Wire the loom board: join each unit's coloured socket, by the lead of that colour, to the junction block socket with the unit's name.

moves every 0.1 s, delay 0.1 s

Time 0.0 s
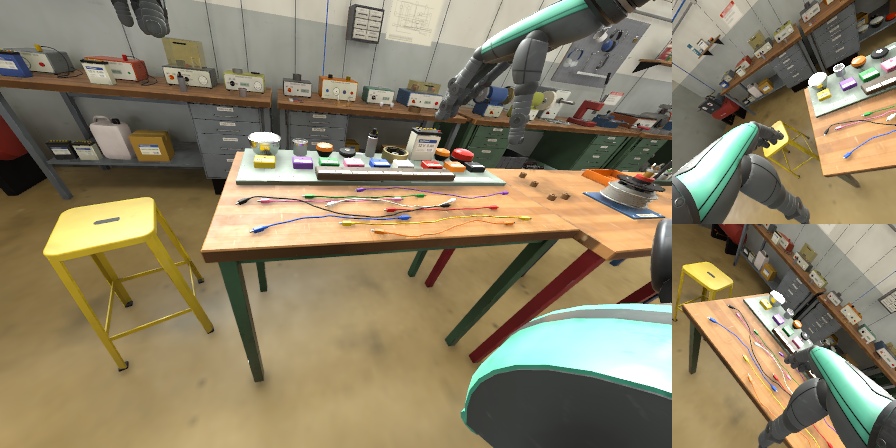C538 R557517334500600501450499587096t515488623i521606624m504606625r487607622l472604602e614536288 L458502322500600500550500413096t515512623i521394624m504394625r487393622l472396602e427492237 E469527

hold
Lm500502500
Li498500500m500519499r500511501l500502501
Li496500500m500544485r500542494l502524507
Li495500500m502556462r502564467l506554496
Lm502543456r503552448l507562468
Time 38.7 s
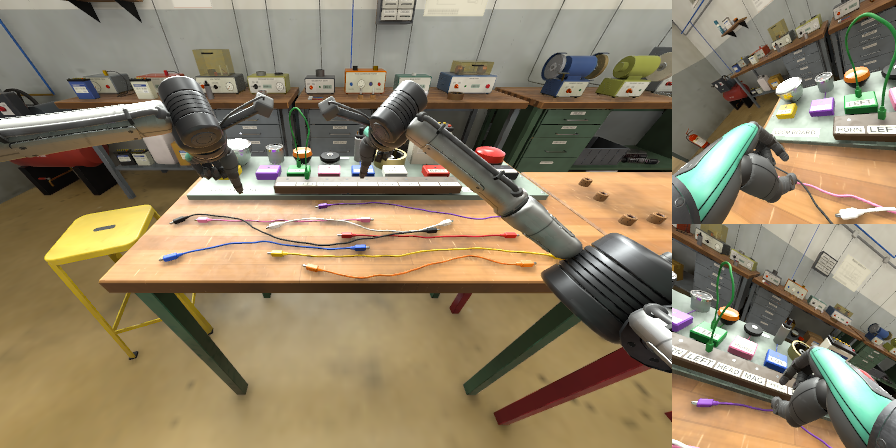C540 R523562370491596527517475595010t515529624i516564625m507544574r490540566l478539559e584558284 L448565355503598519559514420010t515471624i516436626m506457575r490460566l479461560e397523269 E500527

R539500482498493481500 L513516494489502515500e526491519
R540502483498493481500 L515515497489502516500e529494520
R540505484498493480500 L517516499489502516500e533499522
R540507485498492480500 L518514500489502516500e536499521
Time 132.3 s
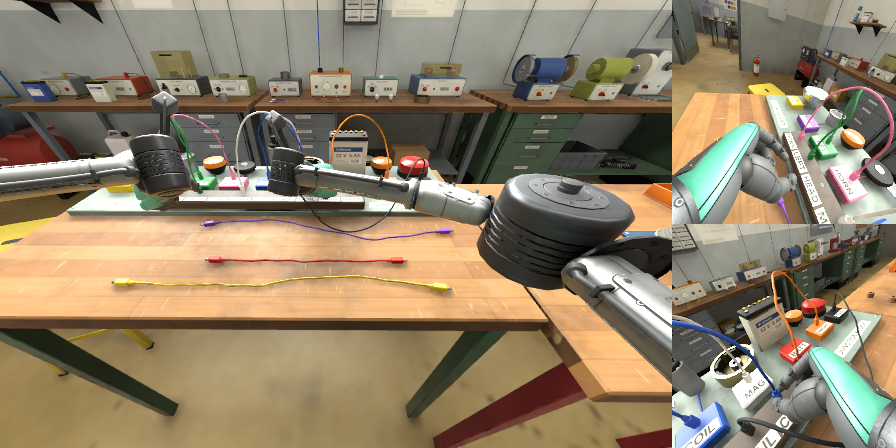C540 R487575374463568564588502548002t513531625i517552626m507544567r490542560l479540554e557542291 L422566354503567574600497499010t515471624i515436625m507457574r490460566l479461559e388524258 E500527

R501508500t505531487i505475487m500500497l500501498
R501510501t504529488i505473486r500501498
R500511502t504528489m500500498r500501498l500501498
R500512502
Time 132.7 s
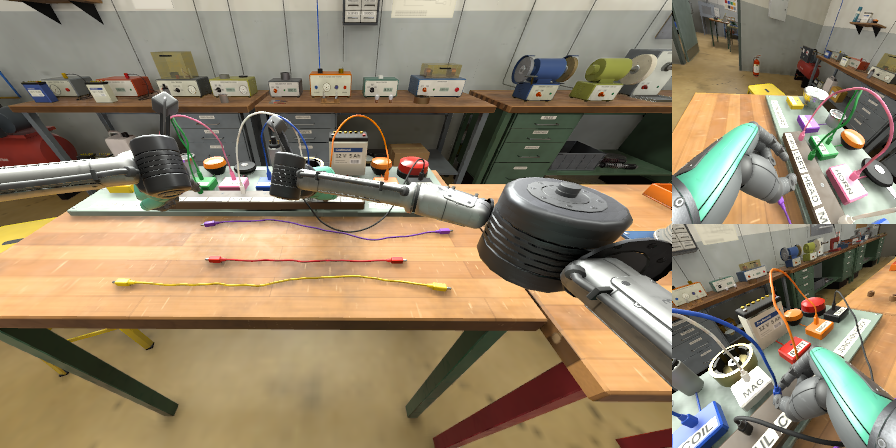C540 R488576374463567564588502548000t514534625i516554626m507544564r490542558l478541552e557543291 L422566354503567574600497499010t515471624i515436625m507457574r490460566l479461559e388524258 E500527

hold
hold
hold
R499508502
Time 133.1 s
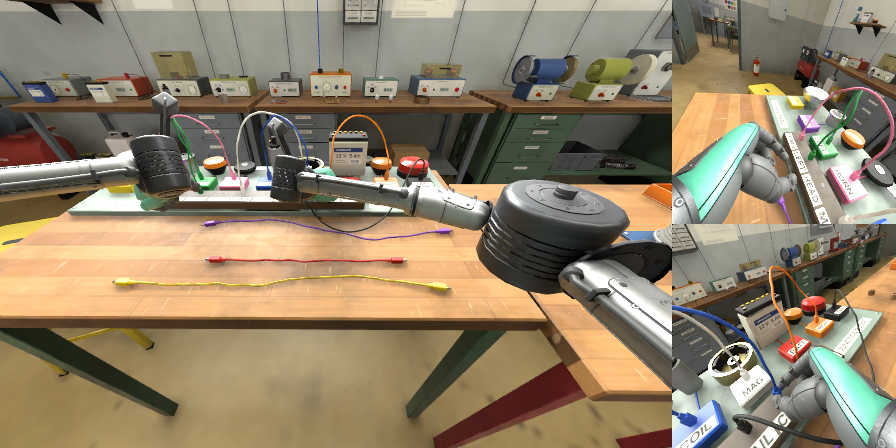C540 R488577375463567564588502548000t515534625i517553626m507545564r490543556l478542551e557544291 L422566354503567574600497499010t515471624i515436625m507457574r490460566l479461559e388524258 E500527

R498508502
hold
R499507501
R499503500
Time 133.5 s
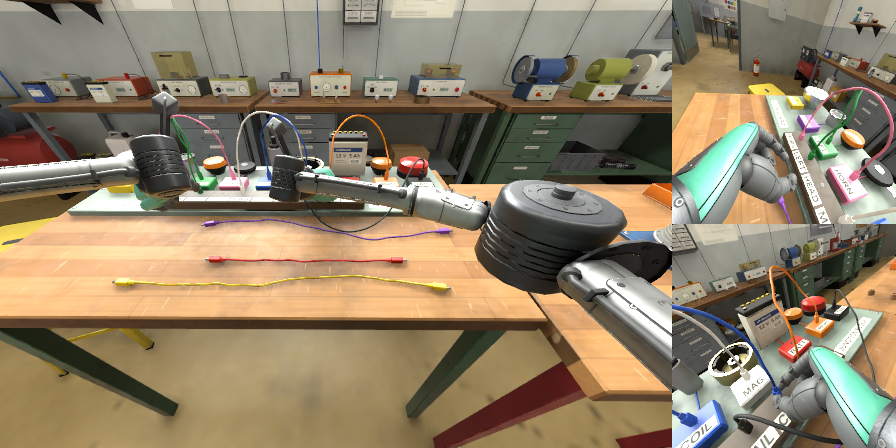C540 R487577375463567564588502548000t515534625i517553626m507545564r490543556l478542551e556544291 L422566354503567574600497499010t515471624i515436625m507457574r490460566l479461559e388524258 E500527

R499500500t501521493i503479491m500500499
R499499500t501507498i501493497m500500499e499495500
Rt501500500i500501500m500500501
Rt502499500i501501500m500500501
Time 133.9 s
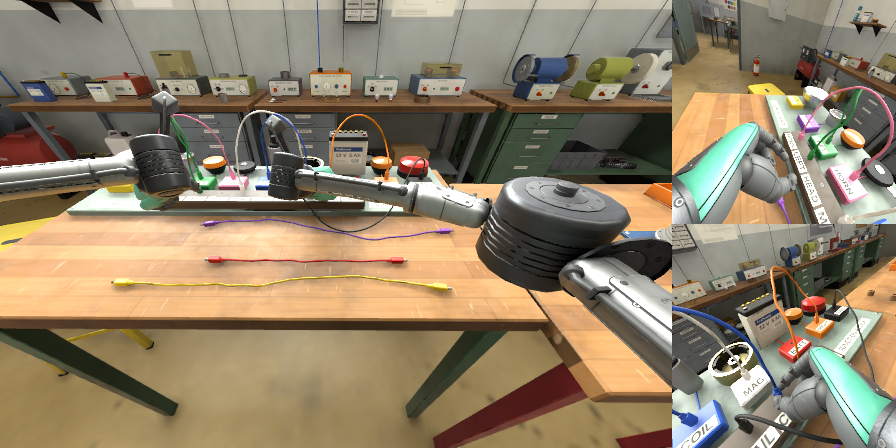C540 R487576374463568564588502548001t513533625i517554626m507545563r490543556l478542551e556543291 L422566354503567574600497499010t515471624i515436625m507457574r490460566l479461559e388524258 E500527

Rt501498500i500501500
Rt501498500i500501500
Rt501495499i499506499m500500501r500499501l500499501
Rt500492499i498512498m500499505r500499504l500500503
Rt500496500i498511499m500500505r500499504l500499503
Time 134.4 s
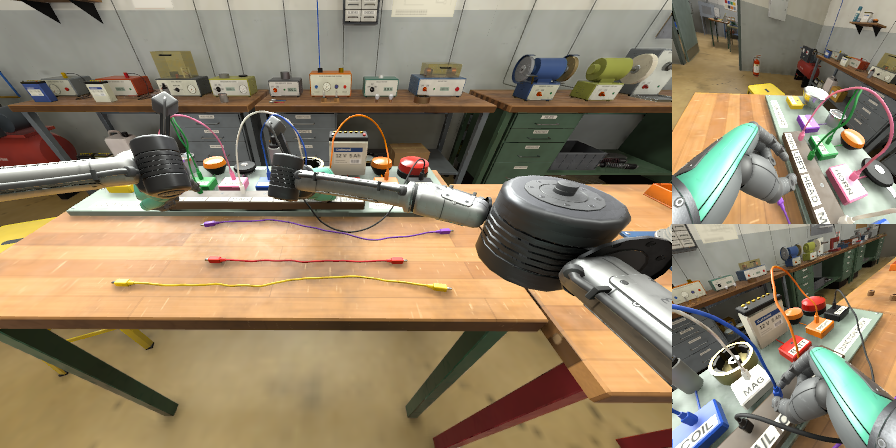C540 R487577374463568564588502548005t515531625i517557626m507545564r490543556l478542551e556542291 L422566354503567574600497499010t515471624i515436625m507457574r490460566l479461559e388524258 E500527

Rt500499500i499506500m500500505l501497504
Rm499501504r500499506l501498505
Ri500499500m500500502r500499505l500500503
Rt500501500m500500502r500499504l500501503
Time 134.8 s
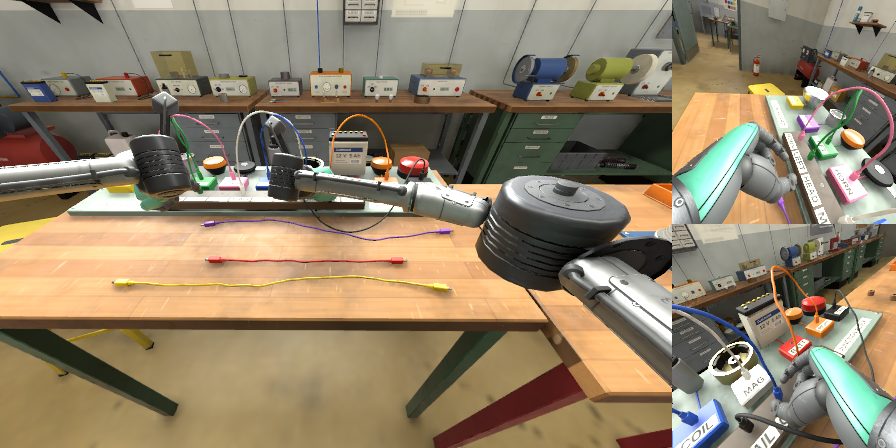C540 R487577374463568564588502548015t515526624i515568625m507544569r490541561l478539555e556542291 L422566354503567574600497499010t515471624i515436625m507457574r490460566l479461559e388524258 E500527

Rm500500502r500500502l500500502
R500499499
R502495497m500500502
R504490493
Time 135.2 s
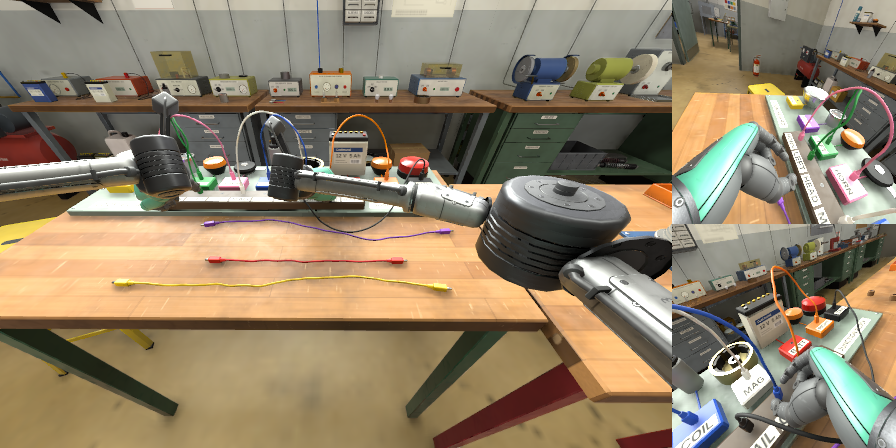C540 R487577374463568564588502548013t515527624i515567625m506544573r490540566l478539559e556542291 L422566354503567574600497499010t515471624i515436625m507457574r490460566l479461559e388524258 E500527

R507485490500499499500 L500499499499501501500
R508482487499498498500t500502500i499498500m500499501 L500499498498502502500
R509483486497497494500t500504499i500497499 L500497496496505505500
R508487486495495490500t501511497i501490497m500500498r500500498l501500498 L500496493493507508500
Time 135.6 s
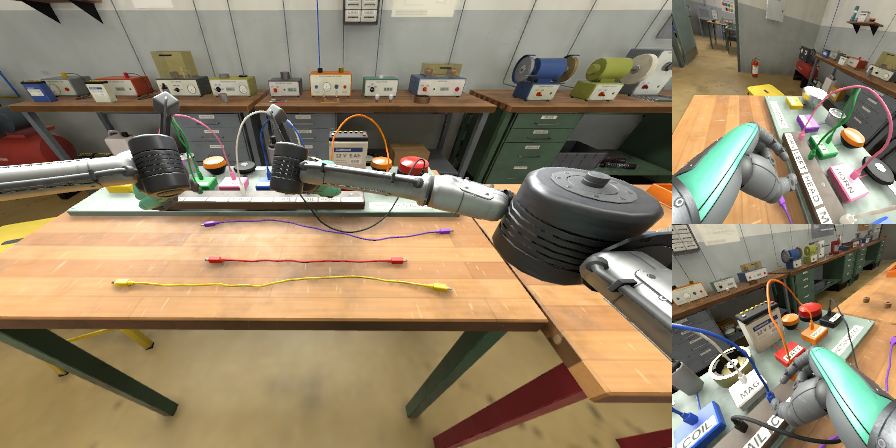C540 R490570369463569562587501550012t515528624i515566625m507544574r490540566l478539559e561540291 L422566353503569573600499497010t515471624i515436625m507457574r490460566l479461559e388524257 E500527

R510489486494494488500t500501500i500499500m499500500r499500500l501500500 L499495490490509511500
R512490484493493487500t501506499i501494499m500500499r500500499l501500499 L499495489489511512500
R516490483492493486500t501510497i502490497m500500497r500500497l500500498e513483498 L501494487489512513500
R518491481492493485500t500496501i500503501m500500501r500500501l500500501 L502495486489511513500
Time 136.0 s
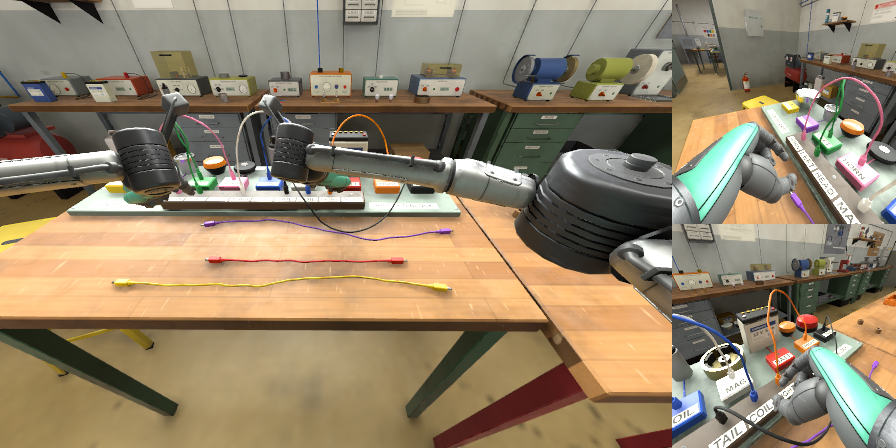C540 R494567363471580553581491557003t515534623i516560624m506543573r490540565l479539559e565536290 L422564349501578562597513482010t515471624i515436625m507457574r490460566l479461559e386523255 E500527

R521491481492493485500i498507502 L502497485489511513500
R522492480492492486500m500500502r500500502l500500502 L502498485488511512500
R522493481492492486500m500500501 L503500484488511512500e498494493
R523494481492493486500 L504501484489511512500
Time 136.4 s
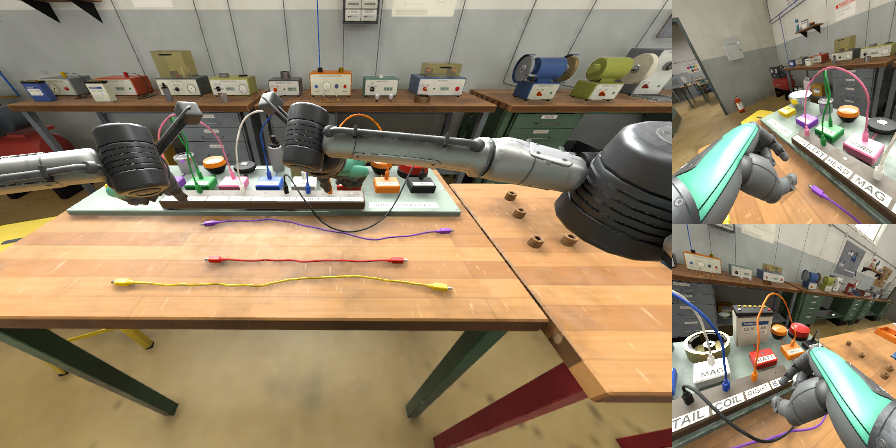C540 R504563354484590541572482567009t515530624i515564625m506543574r490540566l479539559e572529289 L422563342494587549589526464010t515471624i515436625m507457574r490460566l479461559e385522252 E500527

R524495482492493486500i500501500 L505503485489511513500
R525496483492493486500 L505505485489511513500
R525497483492493485500e518488492 L507506486488512513500
R525498483492493485500e516488492 L507507487488511512500
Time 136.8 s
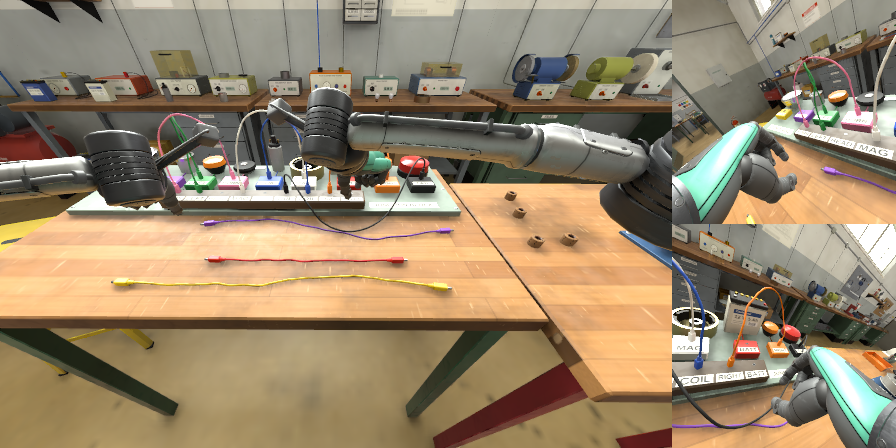C540 R514562346499595530561477576010t515529624i515565625m506543574r490540566l479539559e579526286 L424565335484592537576535446010t515471624i515436625m507457574r490460566l479461559e384520250 E500527

R525499484492492486500e515490492 L509509489489511512500
R526500484492493486500 L509510490489511512500
R526501485492493486500 L510511491488512513500
R526502485492493486500 L511511491488511512500
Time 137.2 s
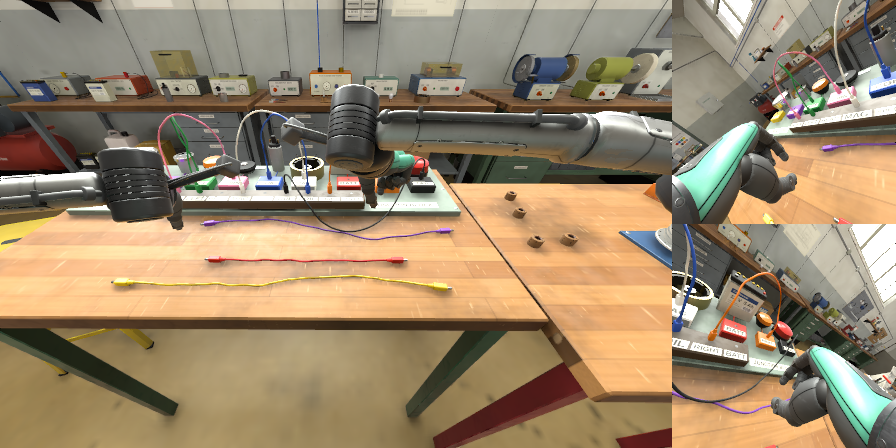C540 R525562339516597520547475584010t515529624i515565625m506543574r490540566l479539559e586522283 L427569330473593525560537429010t515471624i515436625m507457574r490460566l479461559e385519251 E500527

R526503485492492486500e514486489 L512511492489511512500
R526505485492493485500e514483487 L512512493489511512500
R527505486492493485500e513490489 L512512495489511513500
R526507487492493486500e514496490 L513512496489511512500
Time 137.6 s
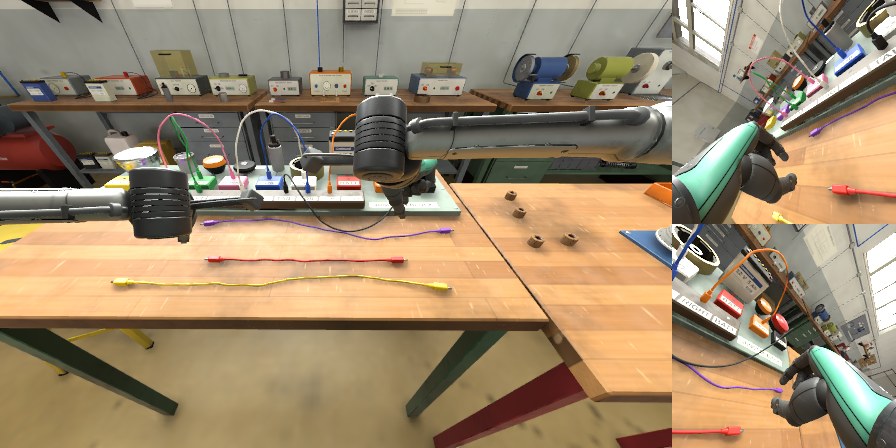C540 R537563333534593512533476592010t515529624i515565625m506543574r490540566l479539559e592517279 L431574327459590516541533415010t515471624i515436625m507457574r490460566l479461559e388517255 E500527

R526510487492493486500e514499491 L514513496488512512500e513493514
R526511488492493486500e513500491 L514512497488512512500e516491515
R525512489493493486500e512501492 L514510498489511512500
R523516490492492486500e509503494 L514512497489511512500
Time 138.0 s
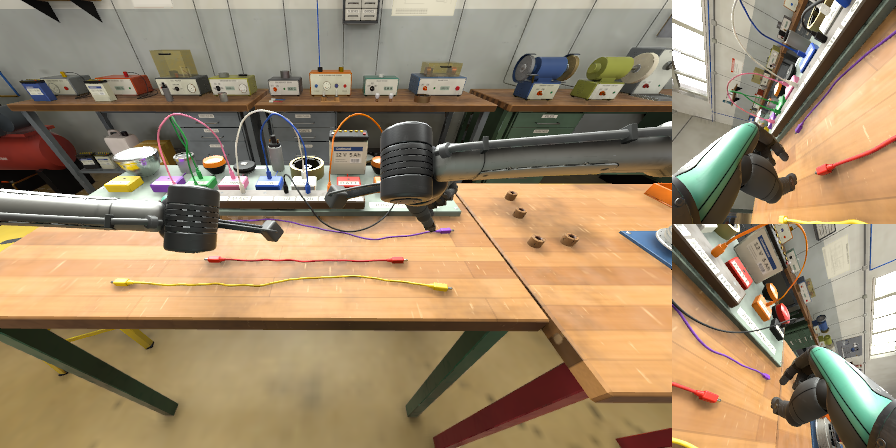C540 R547566328549587507521481596010t515529624i515565625m506543574r490540566l479539559e598516274 L435578325447584510523525406010t515471624i515436625m507457574r490460566l479461559e394514261 E500527

R519517492492492486500e504502497 L513511499489511512500
R515517495493493486500 L511510500489511512500
R510513496494494489500 L508506500491509510500
R506511497495496492500 L506505499494507507500
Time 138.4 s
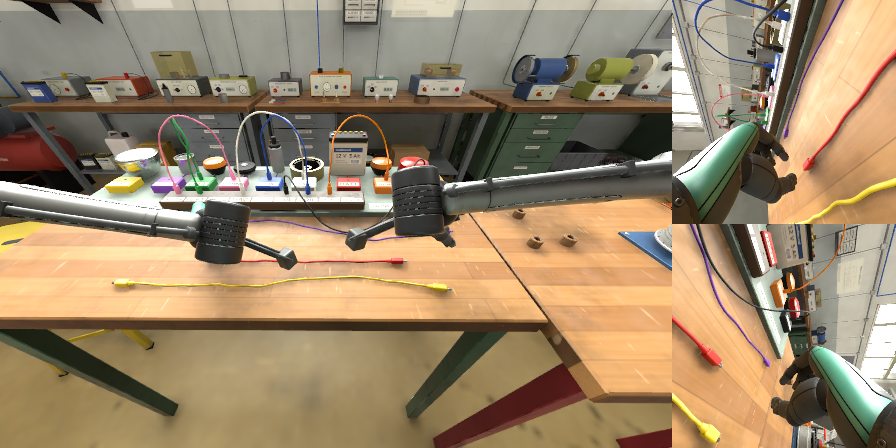C540 R556574325567574504506490599010t515529624i515565625m506543574r490540566l479539559e601517273 L441583325433574506502511401010t515471624i515436625m507457574r490460566l479461559e401512268 E500527

R502505499498498495500 L503502499497504504500
hold
R500500500500500500500
hold
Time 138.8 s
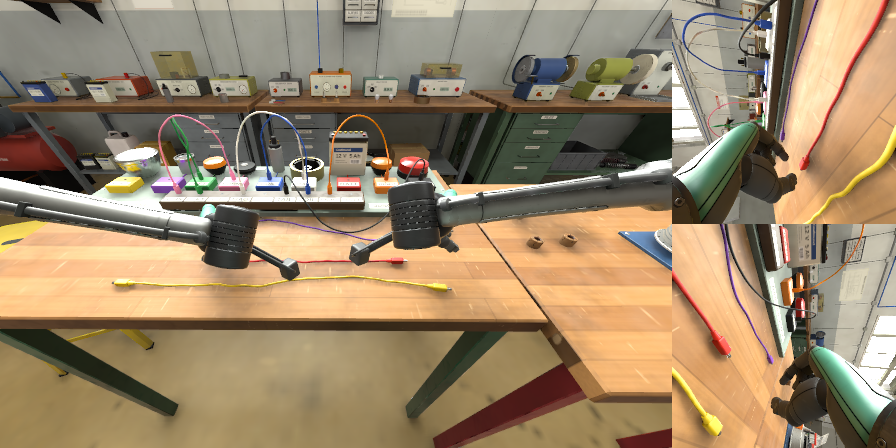C540 R557576324571570504502493600010t515529624i515565625m506543574r490540566l479539559e600518274 L442584325429570507497506400010t515471624i515436625m507457574r490460566l479461559e404511269 E500527

L500500500
L501505500
L502510500
L502514500500499500500
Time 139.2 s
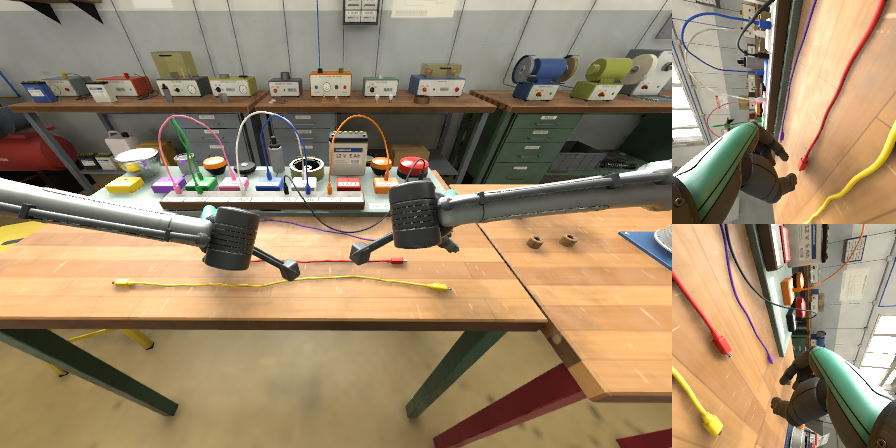C540 R557576324571570503502493600010t515529624i515565625m506543574r490540566l479539559e600518274 L442585325429570507497507400010t515471624i515436625m507457574r490460566l479461559e404512270 E500527

L501514501t500498500i500502500
L501511500t500496500i500505500
L500507500
Lt500497500i501505500
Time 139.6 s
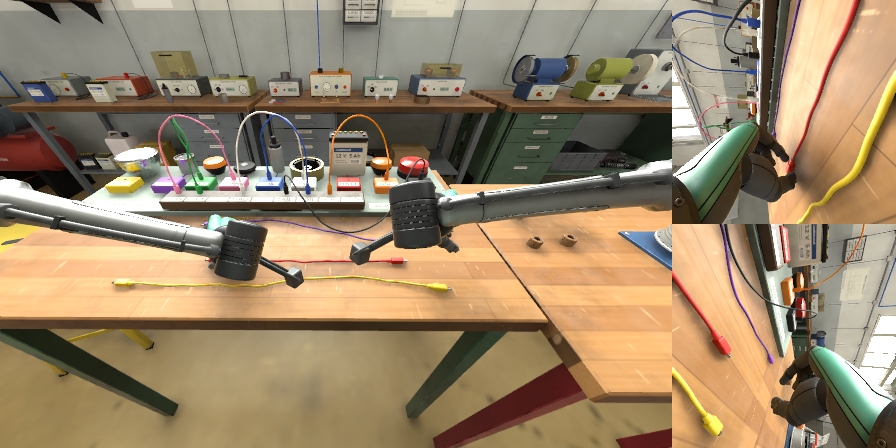C540 R557576324571571503503493600010t515529624i515565625m506543574r490540566l479539559e600518274 L442590325429570506498507400007t515469624i515438625m507457574r490460566l479461559e406514272 E500527

Lt501497500i501505500
Lt502497500i501505500
Lt501496500i500506500
Lt502498500i501506499
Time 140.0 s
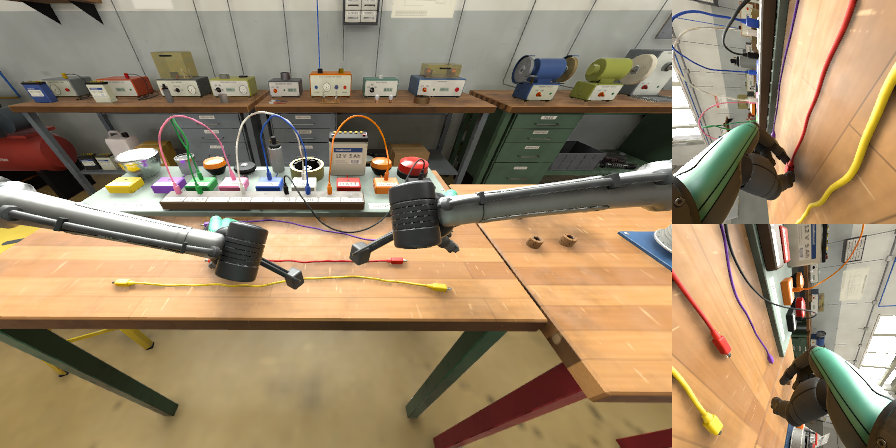C540 R557576324571571503503493600010t515529624i515565625m506543574r490540566l479539559e600518274 L442591325429570506498507400003t514467624i516442626m507457574r490460566l479461559e406515273 E500527

Lt502497499i501505498
Lt502493498i501508497m500500498r500500498l500500498
Lt503490497i502510496m500500497r500500497
L500495499m500500497l501500497
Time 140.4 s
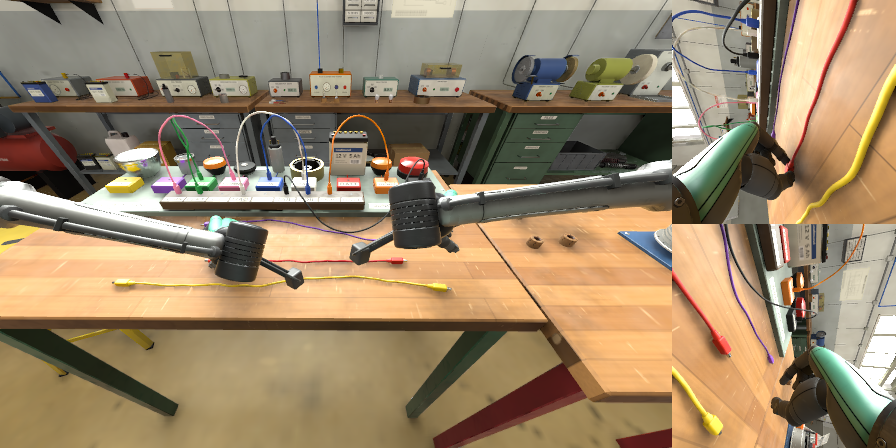C540 R557576324571571503503493600010t515529624i515565625m506543574r490540566l479539559e600518274 L442591325429570506498507400001t514467624i516444626m507457573r490460565l479460558e406515273 E500527

L500489499t502490497i502510496m500500497r500500497
L500485500t501491498i501508497m500500497r500500497l501499498
L500485500t500494499i500505499m500500497l500500498
L500490500t501495499i500504499m500500497r500499497l500500498e499493496
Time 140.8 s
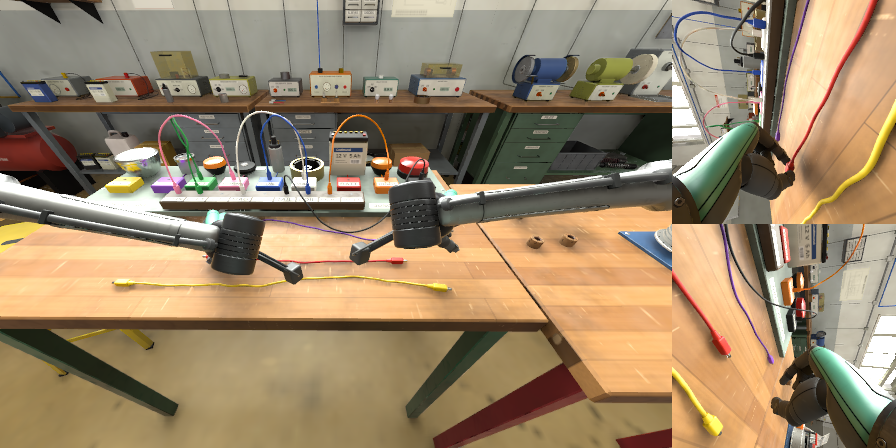C540 R557576324571570503503493600010t515529624i515565625m506543574r490540566l479539559e600518274 L442586325429571506498507400001t514466624i516444625m507457569r490460562l479460556e405513271 E500527

L500496499m500499498r500499498l500500498
Lt501496499l500499499
L500499500r500499500
hold
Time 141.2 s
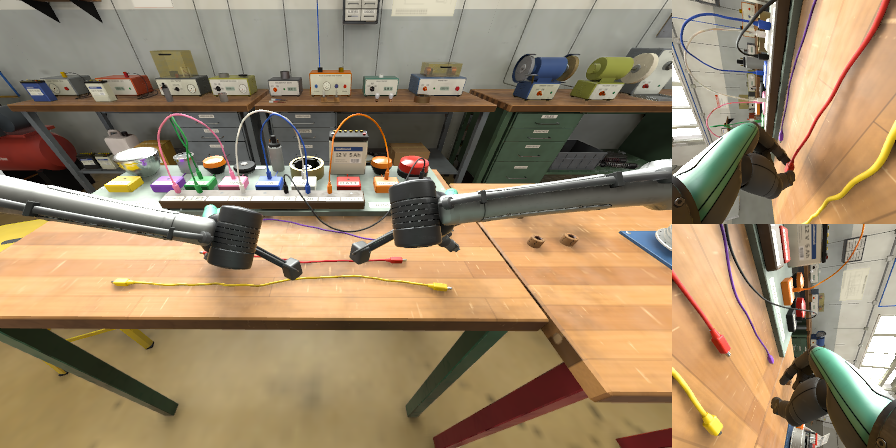C540 R557575324571571503503493600010t515529624i515565625m506543574r490540566l479539559e600518273 L442584325429570506498507400002t514466624i516444626m507456567r490459559l478460554e405511270 E500527

hold
hold
R496501500 L500498501500500496500m500500501l500501501
R491502500 L501495501501499492500
R485503499 L501492502501498487500e481508487
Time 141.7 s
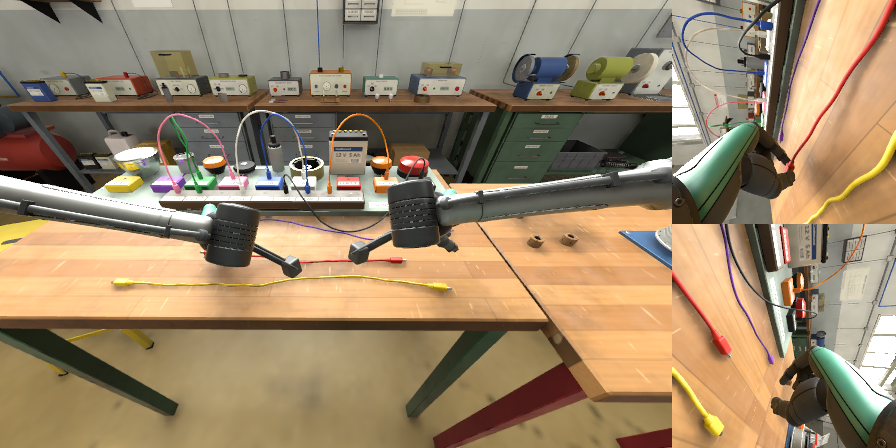C540 R556576324571571503503493600010t515529624i515565625m506543574r490540566l479539559e600518274 L442584325432573506498507400002t514467624i516444626m507456567r490459560l478460554e404511270 E500527

R481505499 L501491502502498484500e476515484
R480506500e479494511 L501490502502498482500
R480506500 L501490503503498482500
R480505500 L501489503503497482500
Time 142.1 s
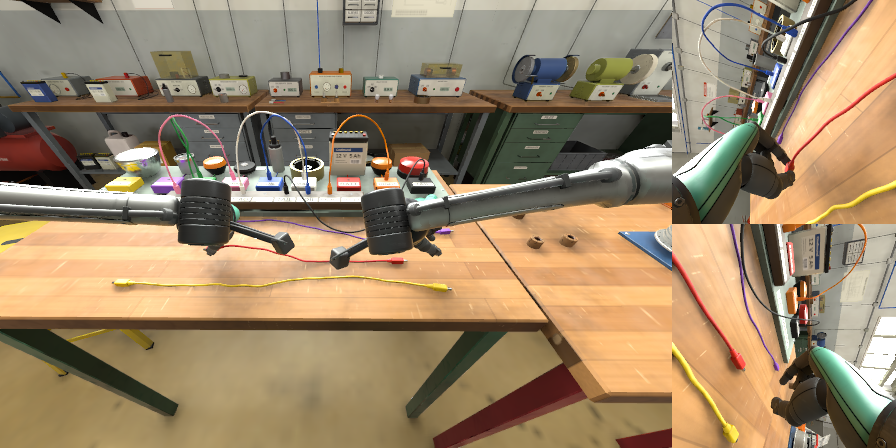C540 R549579324571570503503493600010t515529624i515565625m506543574r490540566l479539559e594519278 L444581326450586506503509400002t514467624i516444626m507456568r490459560l478460555e395516264 E500527

R479507499 L501491502502497481500
R479506500 L501490503502498481500
R479506500 L501490503502498481500
R480505500 L501491502502498482500
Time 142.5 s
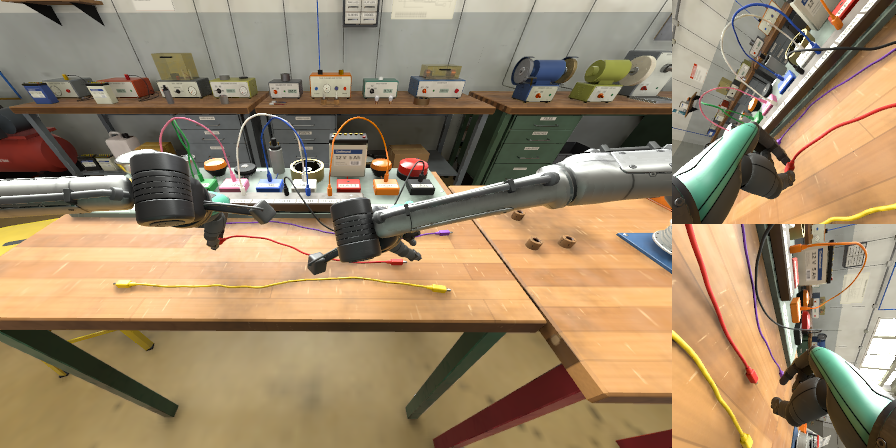C539 R540582325571570503503493600010t515529624i515565625m506543574r490540566l479539559e585520283 L445578328474596508509511401002t514467624i516444626m507456568r490459560l478460555e388520256 E500527

R481505500e473482504 L501491502502498483500
R485504500e474478500 L501493502502498486500
R489502500e482486500 L500495501502498489500
R494502499e493498501 L500497500501499494500
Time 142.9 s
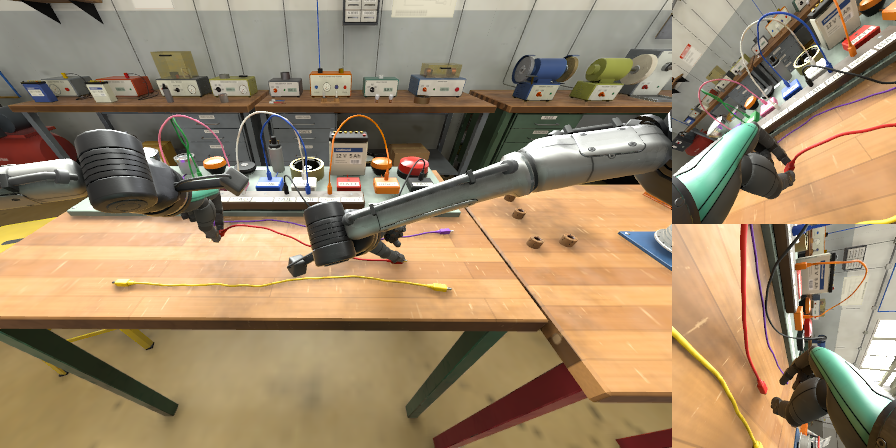C540 R533582324571570503503493600010t515529624i515565625m506543574r490540566l479539559e575514285 L446574328495599510514510402002t514467624i516444626m507456568r490459560l478460555e383523249 E500527

R498500500e497498500 L501497500
hold
hold
hold
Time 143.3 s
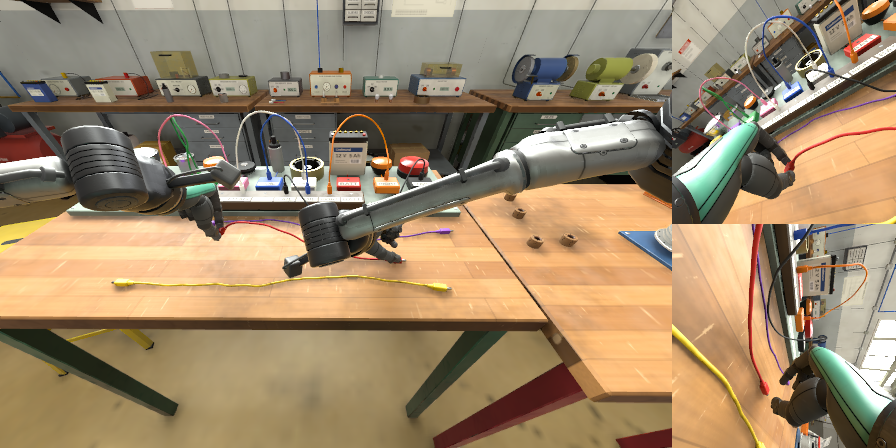C540 R532583324571571503502493600010t515529624i515565625m506543574r490540566l479539559e573514285 L446574328499599510515510402002t514467624i516444626m507456568r490459560l478460555e382525247 E500527

R500505500
R500510501 Lt500495498
R500514501500501500500
R500514500t500503500i500498500
R500511499t500505500i500496500
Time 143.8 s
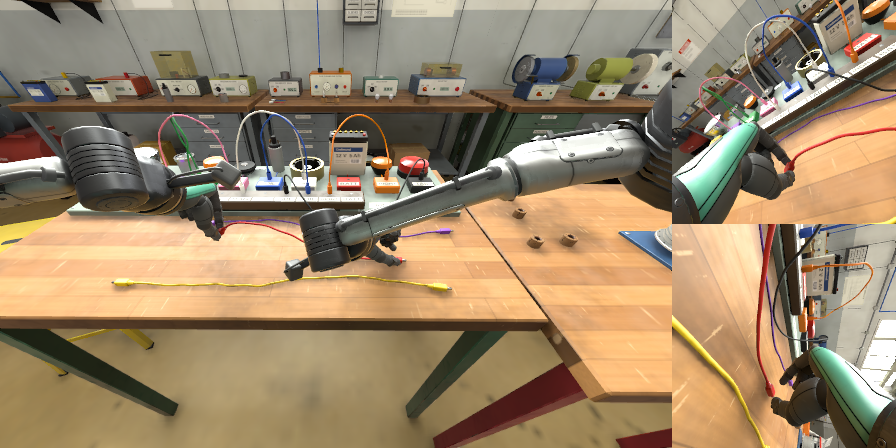C540 R532586325571571503503493600010t515529624i515565625m506543574r490540566l479539559e572516286 L446574328499599510515510402002t514466624i516444626m507456568r490459560l478460555e382525247 E500527

R500506500
R500503500t499504500i500496500
Rt500504500i500496500
Rt501505500i500496500
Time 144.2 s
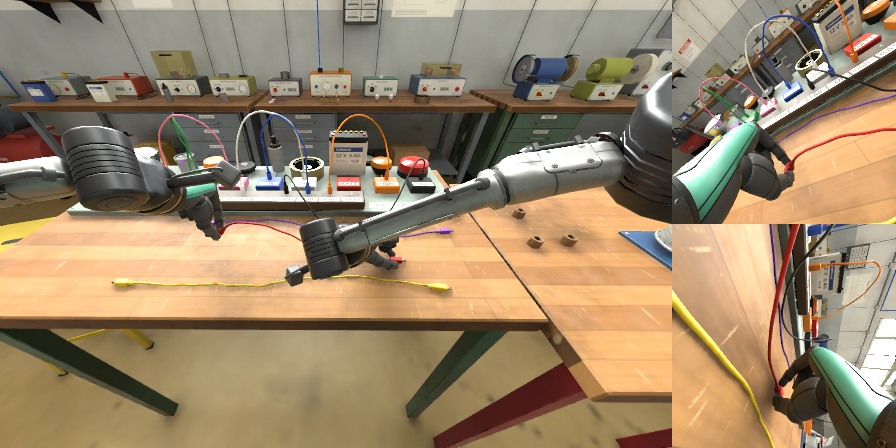C540 R532590325571570503503493600005t514533624i515561625m506543574r490540566l479539559e572518286 L446574328499599510515510402002t513466624i516444626m507456568r490459560l478460555e382525247 E500527

Rt502505500i501495500
Rt502502499i500498499
Rt503507498i501494498m500500498r500500499l500500499
Rt503511496i502490496m500500497r500500497l501500497
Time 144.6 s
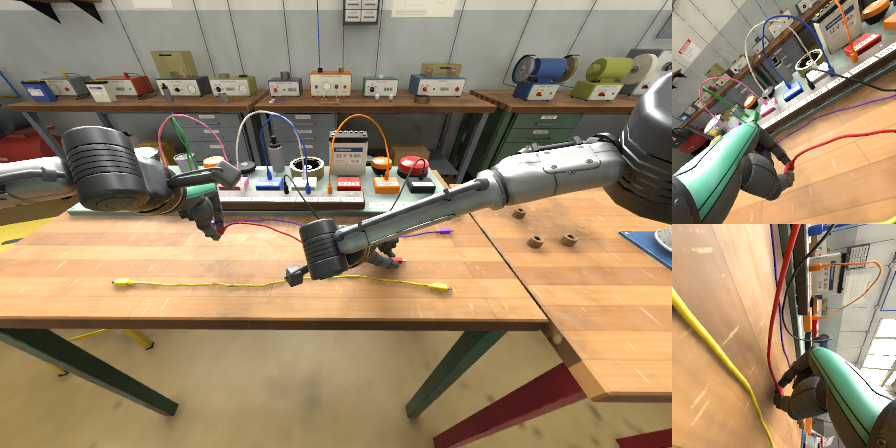C540 R532590325571570503503493600001t513535625i516558626m506543574r490540566l479539559e572518286 L446574328499599510515510402002t513466624i516444626m507456568r490459560l478460555e382525247 E500527

R500499500
R500494500m500500497r500500497
R500488500t502508498i501492498m500500497r500500497l501501497
R500485500t501505499i500495499m500500497
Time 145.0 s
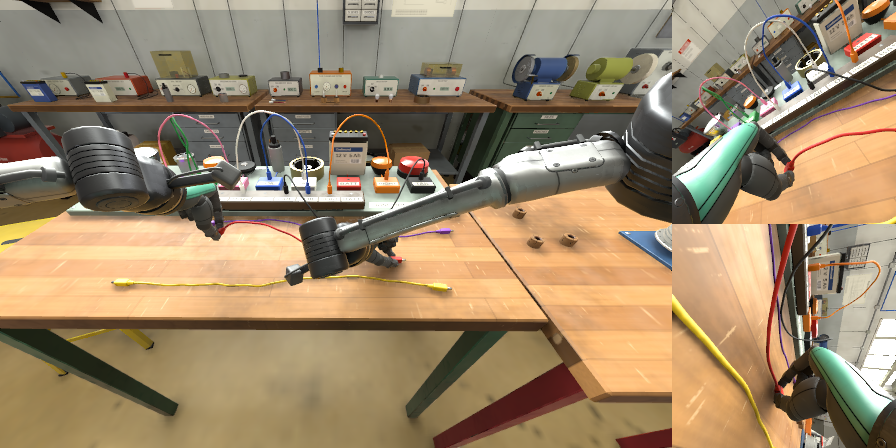C540 R532588325571570503503493600000t514536624i516558625m506544571r490540563l479539556e572517286 L446574328499599510515510402002t513466624i516444626m507456568r490459560l478460555e382525247 E500527

R500485499t501504499i500496499m500500497r500500497
R500490499r500501498l499501499
R500496500
hold
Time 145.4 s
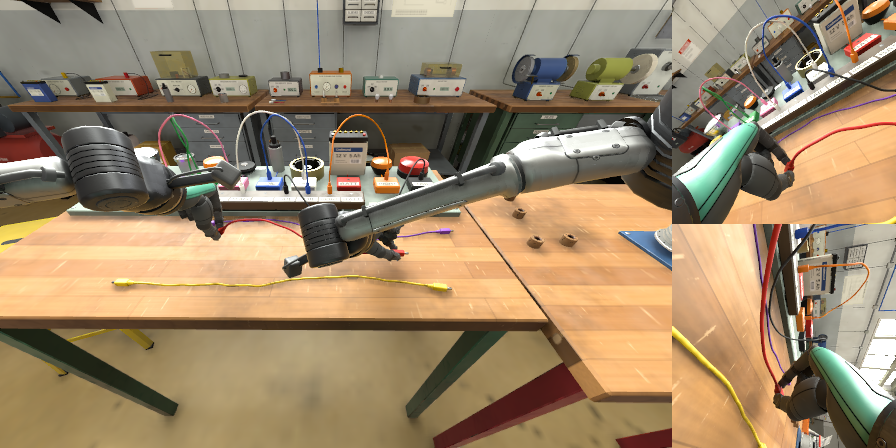C540 R532584325571571503503493600001t514535624i516558626m506544567r490541560l479540554e573515285 L446574328499599510515510402002t513466624i516444626m507456568r490459560l478460555e382525247 E500527

hold
R501497500501501503500e504495497 L503493500501499498500
R503493500502502508500 L506486500501497495500
R506487500504502513500 L513475501502495491500
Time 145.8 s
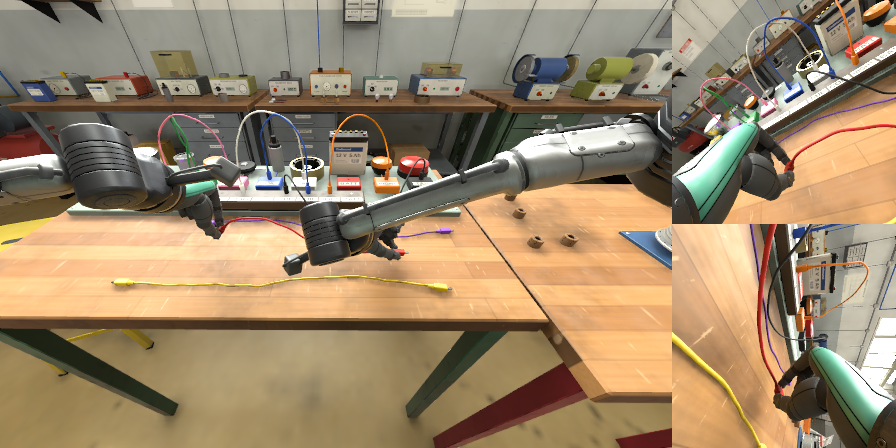C540 R532583325569572503504492600001t514535624i516558626m506544567r490541559l478541554e574514285 L447572328500599511517511402002t513466624i516444626m507456568r490459560l478460555e382524247 E500527

R509484501505503516500 L520468503503494489500
R512482503505504517500 L529464506504494489500e512482513
R514482505504504517500 L536465509503493489500e516478519
R516483507504504518500 L541468512503493488500e523476524
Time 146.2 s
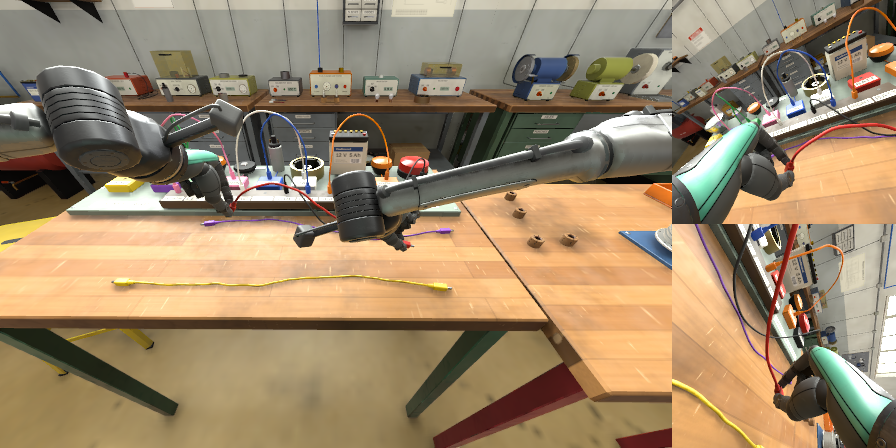C540 R535577326551586506511487599001t514535624i516558626m506544567r490541559l478541554e585512280 L457559330514598516526512404002t513466624i516444626m507456568r490459560l478460555e384520249 E500527

R516483508505504518500 L544472514503494488500
R517485509505504518500 L546476517504494488500t501494499i501506498
R517485509505504517500 L547481519503493488500t501495499
R517486511504504517500 L547485522503493488500t501494499i501507498m500500499l501499499e533486527
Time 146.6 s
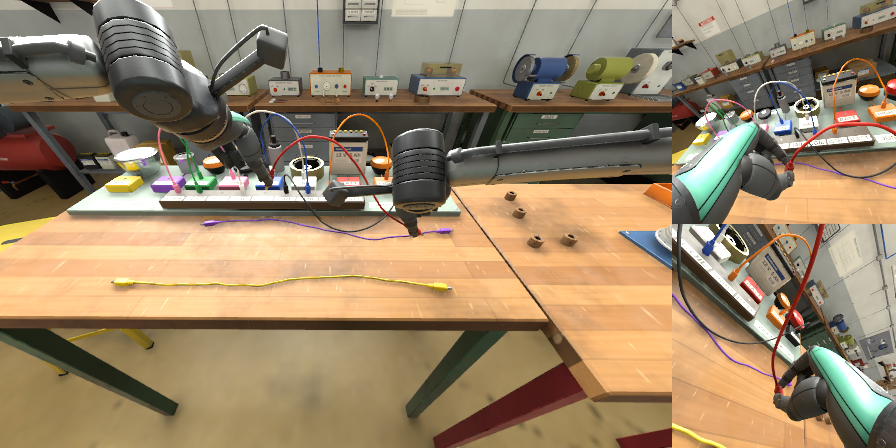C540 R541571329528595510520484597001t514535624i516558626m506544567r490541559l478541554e600514272 L476548337529593522537510408002t513467624i516444626m507456568r490459560l478460555e394512260 E500527

R516487512505503517500 L547489524504494488500t501492498r500500499e535489526
R515489513505504518500 L546492527504494489500t501491498i501508497m500500498r500499498l500499498e536494526
R514490514505504518500 L545497529504493488500i502509497m500500497e538499526
R512491517505504518500e517509483 L542503533504493488500t502490497i502511496r500499498l500499498e537505525
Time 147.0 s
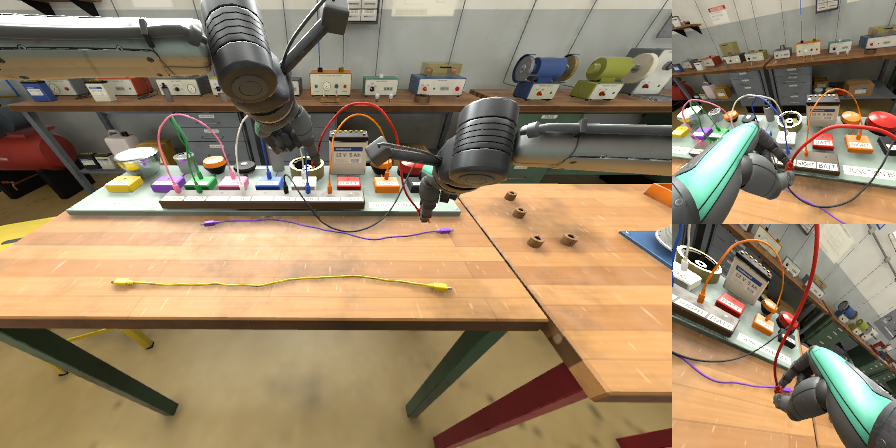C540 R547566334504599515529484594001t514535624i516558626m506544567r490541559l478541554e612518263 L496544347541587528547506412001t513466624i516444626m507456566r490458559l478459553e409507271 E500527

R509493518505503517500 L538509537504493488500m500499498r499499498e536509523
R504493519505504517500t500505499r500500501l501499501 L532514540504494488500i501510497m500499498e534513521
R500497519504504518500 L525521542504494489500l500500499e531517519
R496499519505504518500 L517525544503494491500
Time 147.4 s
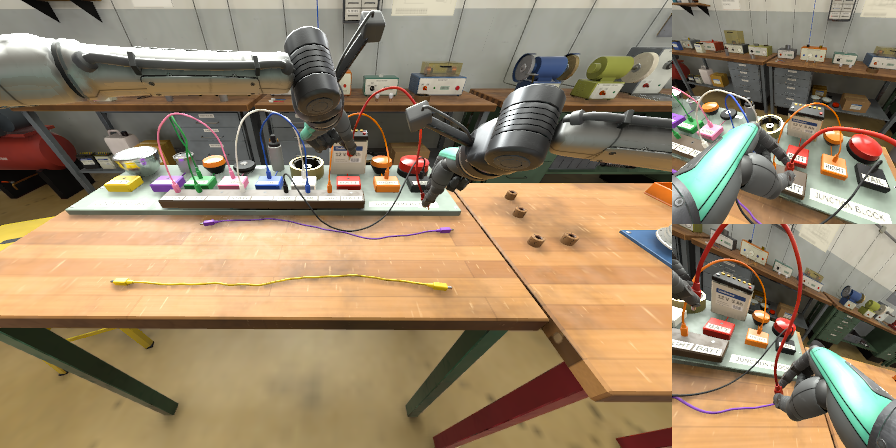C540 R549563341484596521536486592001t514535624i516558626m506544567r490541559l478541554e617522257 L510546360551578535555502416001t513466624i516444626m507455564r490457557l478458552e424510281 E500527

R493500517505504518500i501495498 L510528545503496493500
R490505514505504518500t500507498i501494498r499501499 L502533543502498496500
R489504513505504518500t500506498i501495498l500501499 L495532541
R488505511505503517500t500505499i500496499 L490529536e515520507
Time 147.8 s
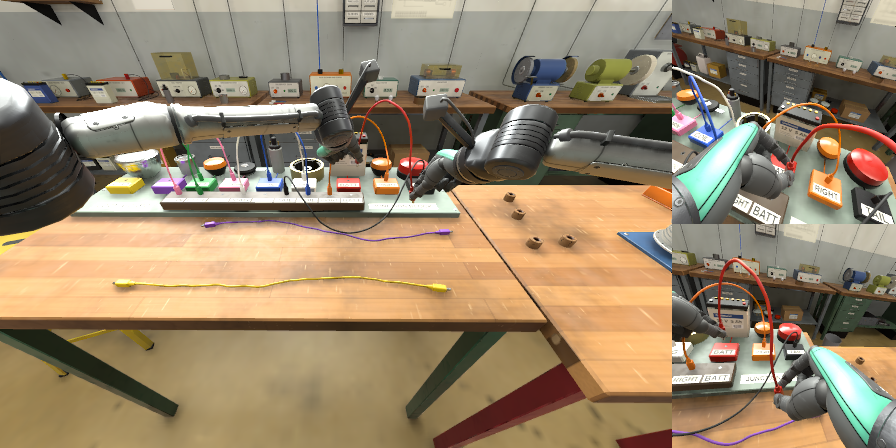C539 R546564349462588529545490589000t514535625i516558625m506544567r490541560l479540555e618526257 L516558379557572540559498419001t513466624i516444626m507455563r489457556l478458551e435521288 E500527

R490504508505503517500 L488526529i502512496r500500499e512516505
R493503505504503514500t501505499l500500501 L489523521
R495500503503503511500r500500501 L492520514t503491498i502510497
R497501501502501506500 L495517506t502494499i501507498m500501501r500500501
